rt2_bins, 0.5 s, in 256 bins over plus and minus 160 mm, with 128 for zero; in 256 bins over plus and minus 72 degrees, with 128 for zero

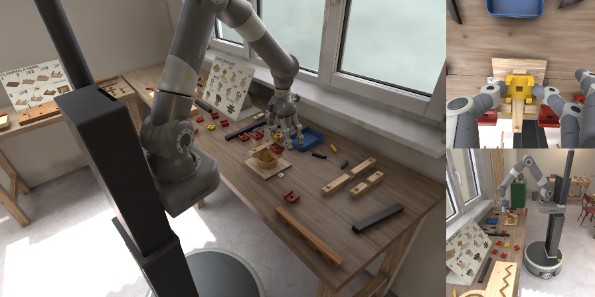R 543 9 136, -10 0 -99, -14 -99 2, 36, tips 0 -33 175, 30 95 176, 0 26 178, -30 102 174. Base. Camera -184 -590 754, 47 66 -58, 76 -64 -11

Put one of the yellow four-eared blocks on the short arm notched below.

0 128 128 132 128 128 128 179 128 113 131 128 129 128 128 147 133 128 124 130 128 128 128
